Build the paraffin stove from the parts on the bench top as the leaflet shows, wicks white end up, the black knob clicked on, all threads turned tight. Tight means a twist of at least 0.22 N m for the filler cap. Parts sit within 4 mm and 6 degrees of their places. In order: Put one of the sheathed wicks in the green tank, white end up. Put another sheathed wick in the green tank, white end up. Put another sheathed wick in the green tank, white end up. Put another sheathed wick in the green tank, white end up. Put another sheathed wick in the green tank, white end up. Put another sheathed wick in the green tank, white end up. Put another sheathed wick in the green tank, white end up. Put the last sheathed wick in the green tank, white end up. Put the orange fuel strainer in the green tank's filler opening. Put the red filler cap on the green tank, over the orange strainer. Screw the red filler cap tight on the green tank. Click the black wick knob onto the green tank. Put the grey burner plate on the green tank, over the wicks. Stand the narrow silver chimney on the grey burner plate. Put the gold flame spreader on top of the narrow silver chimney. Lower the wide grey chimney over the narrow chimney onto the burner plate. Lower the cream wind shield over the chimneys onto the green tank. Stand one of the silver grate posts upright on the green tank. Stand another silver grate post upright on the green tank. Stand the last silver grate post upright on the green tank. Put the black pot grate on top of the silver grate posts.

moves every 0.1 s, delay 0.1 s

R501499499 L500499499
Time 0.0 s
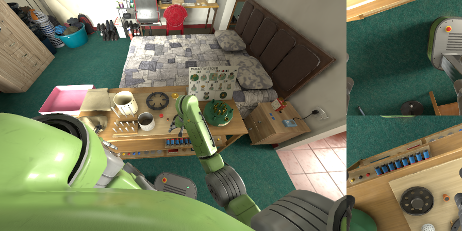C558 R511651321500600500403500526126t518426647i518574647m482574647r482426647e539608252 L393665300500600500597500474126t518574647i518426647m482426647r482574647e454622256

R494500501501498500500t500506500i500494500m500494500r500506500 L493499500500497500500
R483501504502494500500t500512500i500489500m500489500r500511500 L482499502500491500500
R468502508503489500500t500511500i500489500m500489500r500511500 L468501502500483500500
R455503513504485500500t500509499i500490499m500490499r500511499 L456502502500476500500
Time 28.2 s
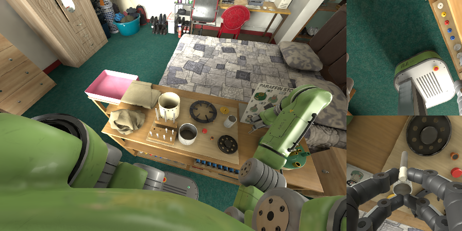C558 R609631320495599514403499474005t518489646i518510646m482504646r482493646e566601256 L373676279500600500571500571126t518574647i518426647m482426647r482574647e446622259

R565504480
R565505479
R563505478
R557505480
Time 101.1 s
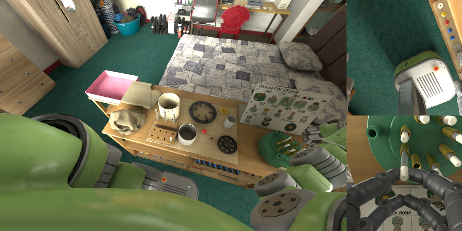C558 R679644307505599512403501526004t518491646i518511646m482505645r482494645e608592263 L373677279500600500571500571126t518574647i518426647m482426647r482574647e446626259

hold
hold
hold
R499505500
R499511500
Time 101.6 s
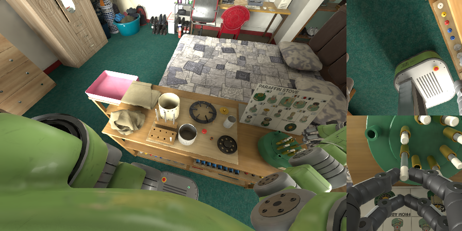C558 R679645307505599512403501526004t518491646i518511646m482505645r482494645e608593263 L373677279500600500571500571126t518574647i518426647m482426647r482574647e446626259

R499515499
R499514499
R499513499
R499510499
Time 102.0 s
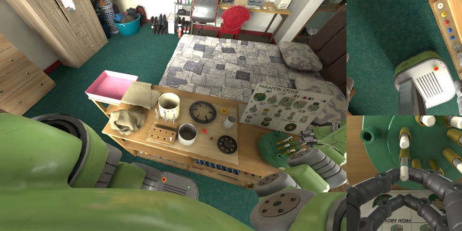C558 R679650307505599512403501526004t518491646i518511646m482505645r482494645e608595263 L373677279500600500571500571126t518574647i518426647m482426647r482574647e446626259

R499505499
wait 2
Rt500508496i500487495m500489495r500511495
Rt500503499i500495499m500496499r500504499
R499498499t500499500i500501500m500501500r500499500
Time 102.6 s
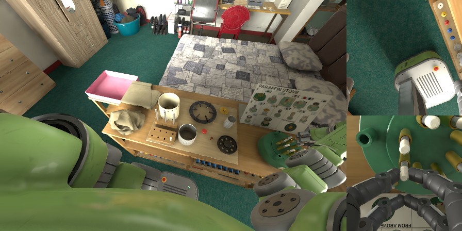C558 R679653307505599512403501526005t518490646i518511646m482505645r482494645e608597263 L373677279500600500571500571126t518574647i518426647m482426647r482574647e446626259

Rt500499500i500501500m500501500r500499500
Rt500498499i500502499m500502499r500498499
Rt500498500i500502500m500502500r500498500
Rt500495500i500505500m500507500r500493500
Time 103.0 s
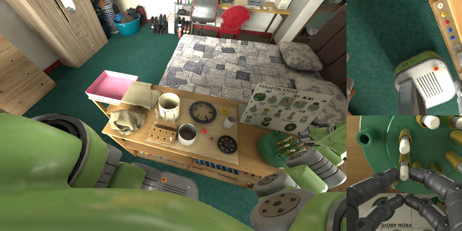C558 R679653307505599512403501526009t518488647i518513647m482507646r482492646e608597263 L373677279500600500571500571126t518574647i518426647m482426647r482574647e446626259

Rt500494500i500507500m500510501r500491501
Rt500495500i500504500m500509501r500491501
Ri500502500
R498494500t500496500i500503500m500505500r500495500
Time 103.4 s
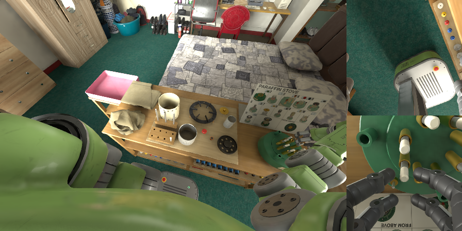C558 R679653307505599512403501526021t518482646i518519646m482517646r482483646e608597263 L373677279500600500571500571126t518574647i518426647m482426647r482574647e446626259

R498482500t500491500i500508500m500510500r500491500
R491472502500499500500t500492500i500508500
R478468507500496500500r500494500
R461475513500493500500
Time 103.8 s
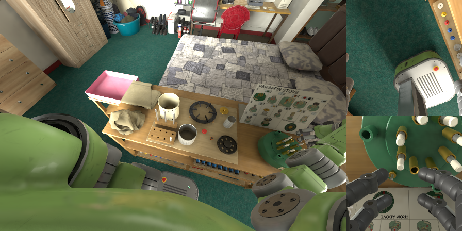C558 R676645307505599513403502525036t518474647i518525646m482526647r482475646e607595263 L373677279500600500571500571126t518574647i518426647m482426647r482574647e445626259

R447489518501491501500
R437500521501489501500
R434505522500488501500
R434505522500488502500
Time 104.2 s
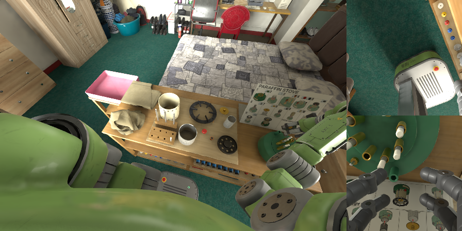C558 R654641316504599515401502511038t518473647i518527646m482527647r482473646e594601263 L373677279500600500571500571126t518574647i518426647m482426647r482574647e446626259

R435506522500488502500
R434506521501488502500
R434506519501488502500
R433505517501489501500
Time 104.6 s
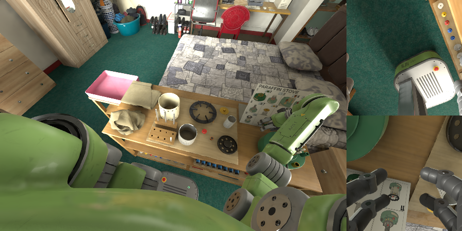C558 R626644325500599516400501494038t518473647i518527646m482527647r482473646e578607262 L373677279500600500571500571126t518574647i518426647m482426647r482574647e446626259

R432505514500489501500
R432506510500488502500
R431506507501488502500
R431506505501489501500
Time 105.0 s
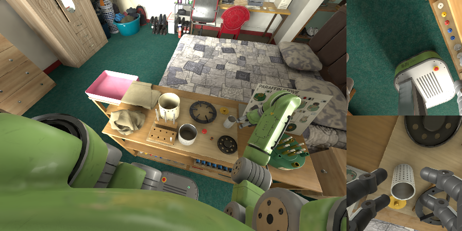C558 R598646331497599516402500478038t518473647i518527646m482527647r482473646e565612259 L373678279500600500571500571126t518574647i518426647m482426647r482574647e446626259

R431505503501489501500
R432505500501489502500
R432505497501489502500
R432505495500490501500
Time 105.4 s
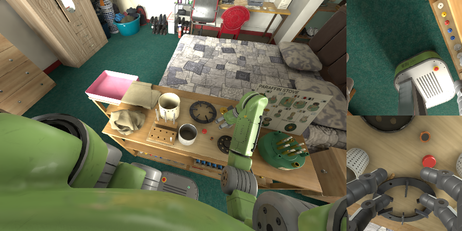C558 R572648332494598517406501465038t518473647i518527646m482527647r482473646e555616254 L373678279500600500571500571126t518574647i518426647m482426647r482574647e446626259

R431505493500490501500
R432506491501490502500
R432505490501490502500
R432505489500489502500
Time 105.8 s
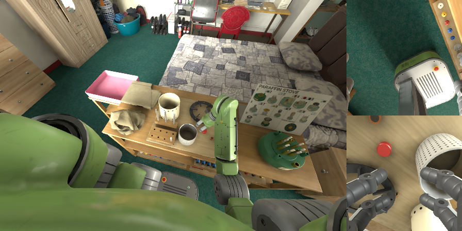C558 R540651329491598517413501450038t518473647i518527646m482527647r482473646e548620249 L373678279500600500571500571126t518574647i518426647m482426647r482574647e446626259

R433505489500489502500
R432505489501490502500
R432504489501490501500
R437507489501491501500
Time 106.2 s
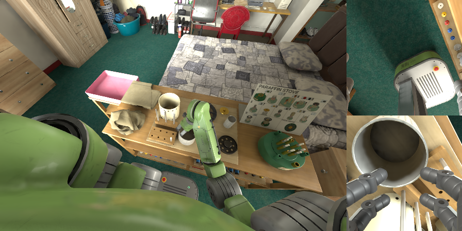C558 R511653325488598516422501438038t518473647i518527646m482527647r482473646e543622249 L373678279500600500571500571126t518574647i518426647m482426647r482574647e446626259

R446513491500492502500
R461517493500494502500
R479519496
R493516498501499501500
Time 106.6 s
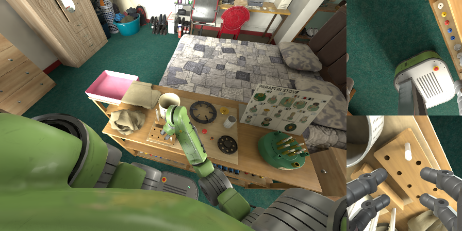C558 R491659322486598514429500430038t518473647i518527646m482527647r482473646e537624251 L373678279500600500571500571126t518574647i518426647m482426647r482574647e447626259

R499508498
hold
hold
hold
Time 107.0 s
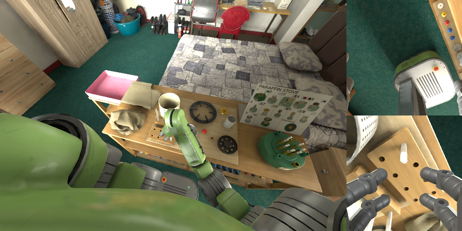C558 R490662322486598515429500430038t518473647i518527646m482527647r482473646e536626250 L373678279500600500571500571126t518574647i518426647m482426647r482574647e447626259

hold
hold
R502500500
hold
hold
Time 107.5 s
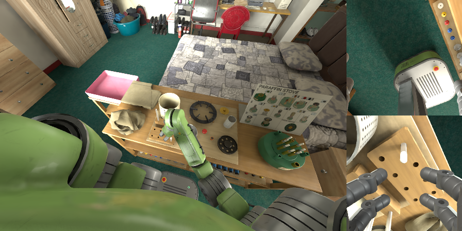C558 R490662322486598515429500430038t518473647i518527646m482527647r482473646e537626250 L373678279500600500571500571126t518574647i518426647m482426647r482574647e447626259

hold
R502509497t500505500i500495500m500495500r500505500
R503519496
R502522497t500505500m500495500
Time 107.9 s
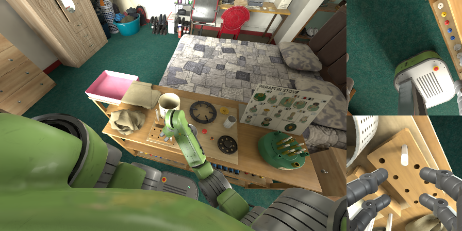C558 R490665321486598515429500430034t518475647i518525646m482525647r482475646e537627250 L373678279500600500571500571126t518574647i518426647m482426647r482574647e447626259

R501518498t500505500i500495500m500495500r500505500
R501510499t500505500i500495500m500495500r500505500
R501503499t500505500i500495500m500495500
Rt500505500i500495500m500495500r500505500
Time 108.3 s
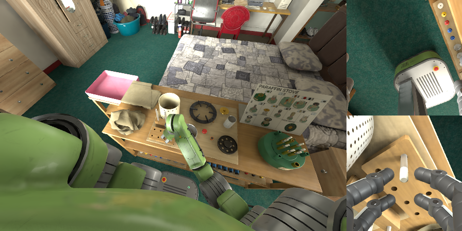C558 R491671321486598515429500430023t518481647i518520646m482520647r482480646e538629248 L373678279500600500571500571126t518574647i518426647m482426647r482574647e447626259

Rt500505500i500495500m500495500r500505500
Rt500505500i500495500m500495500r500505500
Rt500505500i500495500m500495500r500505500
Rt500505500i500495500m500495500r500505500
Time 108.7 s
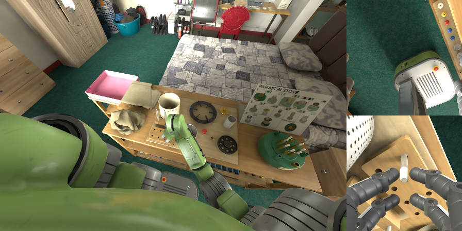C558 R491671321486598515429500430010t518488647i518514647m482514647r482486646e538629248 L373678279500600500571500571126t518574647i518426647m482426647r482574647e447626259

Rt500501500i500499500m500495500r500505500
Rt500499500m500495500r500505500
Ri500500499m500495500r500505500
Rt500502499i500497499m500499499r500501499
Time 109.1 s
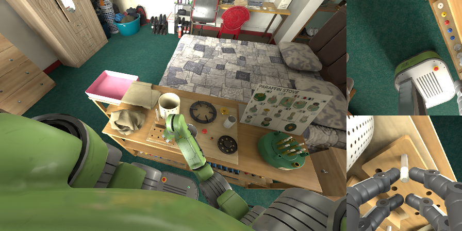C558 R491671321486598515429500430009t518488647i518513647m482508647r482492647e538629248 L373678279500600500571500571126t518574647i518426647m482426647r482574647e447626259

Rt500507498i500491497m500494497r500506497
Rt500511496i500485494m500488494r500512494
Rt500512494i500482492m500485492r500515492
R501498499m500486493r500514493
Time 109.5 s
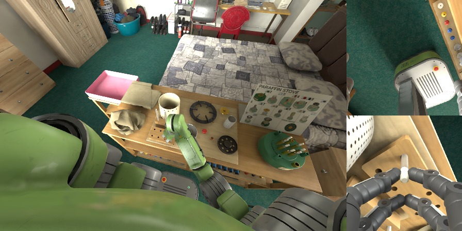C558 R491671321486598515429500430005t518490647i518511646m482506646r482494646e538629248 L373678279500600500571500571126t518574647i518426647m482426647r482574647e447626259

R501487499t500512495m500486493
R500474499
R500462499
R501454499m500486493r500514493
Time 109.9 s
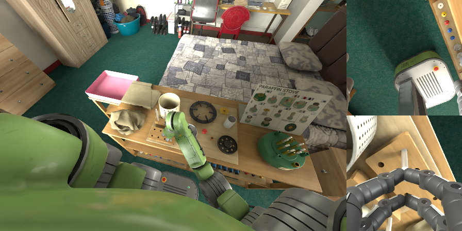C558 R491666321486598515429500430000t518495645i518506644m482506645r482495645e538628249 L373678279500600500571500571126t518574647i518426647m482426647r482574647e446626259

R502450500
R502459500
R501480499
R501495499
